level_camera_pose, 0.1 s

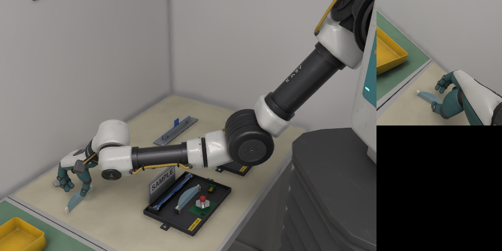R -303 635 810, -13 99 6, -90 -14 41, 28, tips 15 25 124, 24 68 125, 6 68 125, -10 40 66, -21 39 60. Base. Camera 1477, -1 48 88, 100 1 0
R424659453487599506410486541028t500500500i500500500m500500500r500500500l500500500 B500500500

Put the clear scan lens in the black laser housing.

R424660453487599506410486541028m500500499
